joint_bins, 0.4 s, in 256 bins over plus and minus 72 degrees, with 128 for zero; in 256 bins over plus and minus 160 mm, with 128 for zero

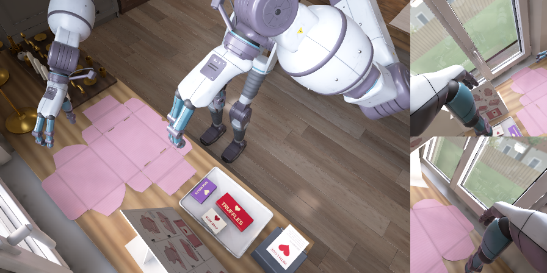R joints 76 40 -88 79 42 -25 39, 854 -149 877, 23 11 -97, 88 41 26, 111, tips 22 -8 153, 30 123 155, 6 124 154. L joints 65 54 -30 113 55 -94 35, 679 327 1235, 2 0 -100, -100 2 -2, 111, tips 22 8 153, 30 -123 155, 6 -124 154. Torso joints 551. Camera 956 563 1720, -44 -34 -83, -68 73 6

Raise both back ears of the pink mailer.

125 121 125 115 128 136 127 191 128 133 128 128 124 128 128 125 128 118 120 121 122 116 147 121 192 128 124 128 128 132 128 128 131 128 129
